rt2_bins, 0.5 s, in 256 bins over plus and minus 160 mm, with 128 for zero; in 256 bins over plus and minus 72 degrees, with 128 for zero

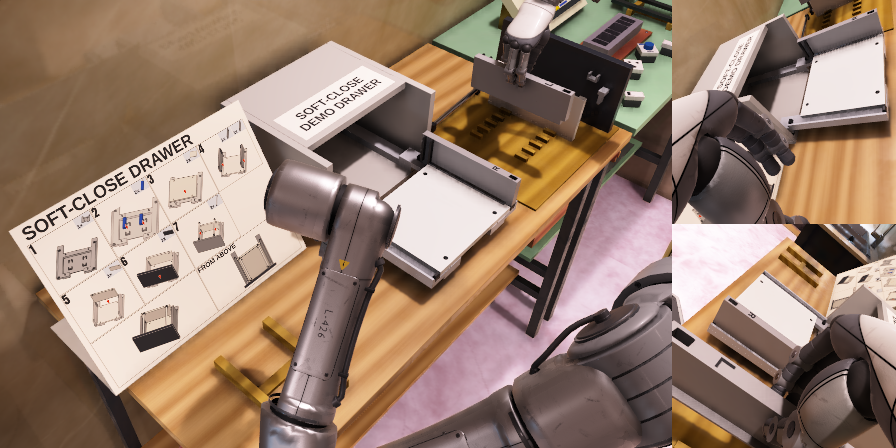R 578 -460 206, 0 -1 -100, 0 100 -1, 11, tips 16 37 134, 26 64 135, 8 64 136, -11 47 60. L 503 192 263, 0 0 -100, -56 83 0, 46, tips 13 -20 134, 25 -82 136, 6 -82 135, -11 -82 131. Base. Camera 67 667 976, 47 -52 -71, -74 -67 0

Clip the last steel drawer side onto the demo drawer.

0 109 219 130 128 128 129 255 128 128 128 128 128 128 128 128 128 128 128 128 128 128 128 128 128 128 142 128 128 128 128 128 128 128 128 128 128 128 128 128 128 128
